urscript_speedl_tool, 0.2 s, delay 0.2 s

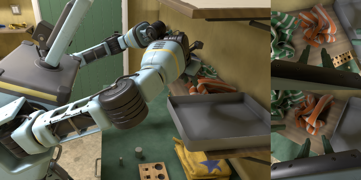R 221 377 781, 42 82 39, 68 0 -73, 35. L 208 385 929, 56 79 -26, -42 0 -91, 34. Base. Camera 1600, 0 47 88, 100 0 0

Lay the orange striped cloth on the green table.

speedl(in_tool([0.023, -0.011, 0.091, 0.09, -0.27, -0.13]), a=5) # right
rq_move(181) # right
speedl(in_tool([0.006, -0.014, 0.082, -0.31, -0.01, 0.39]), a=5) # left
rq_move(186) # left
set_base([0.000, 0.000, 0.00])
